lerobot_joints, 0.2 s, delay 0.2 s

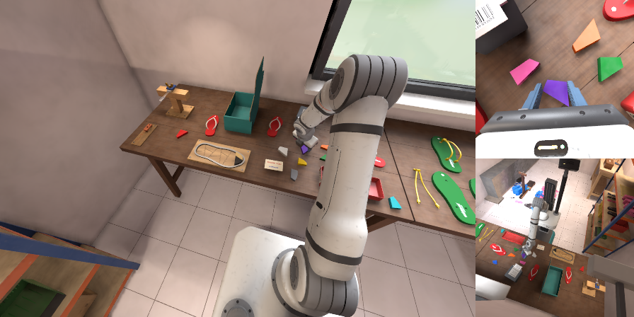R joints -7 40 108 -53 22 92, 650 0 23, 35 -26 -90, -60 -80 0, 50. Torso joints 442. Base. Camera -5 171 685, 58 17 -80, 28 -96 0
{"j1.pos": -6.5, "j2.pos": 39.7, "j3.pos": 107.6, "j4.pos": -53.5, "j5.pos": 21.9, "j6.pos": 91.8, "grip.pos": 46, "t1.pos": 442.2, "forward.pos": 0.0, "left.pos": 0.0, "turn_left.pos": 0.0}

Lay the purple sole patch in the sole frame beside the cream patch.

{"j1.pos": -6.8, "j2.pos": 35.4, "j3.pos": 109.2, "j4.pos": -46.7, "j5.pos": 22.6, "j6.pos": 86.3, "grip.pos": 43, "t1.pos": 442.3, "forward.pos": 0.1, "left.pos": 0.0, "turn_left.pos": 0.0}
